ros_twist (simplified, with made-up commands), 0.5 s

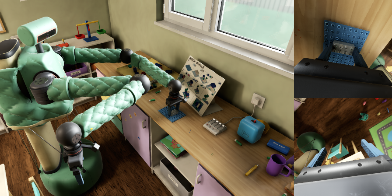R 260 -764 957, 0 0 -100, 0 -100 0, 110. L 854 -267 750, 0 0 -100, -93 -36 0, 62. Camera 420 -1374 1712, 18 79 -58, 97 -24 -3

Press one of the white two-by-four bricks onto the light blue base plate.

right_twist: {linear: {x: -0.001, y: 0.000, z: 0.000}, angular: {x: 0.00, y: 0.00, z: 0.00}}
right_gripper: {position: 0.110}
left_twist: {linear: {x: 0.000, y: 0.000, z: 0.002}, angular: {x: 0.00, y: 0.00, z: 0.00}}
left_gripper: {position: 0.072}
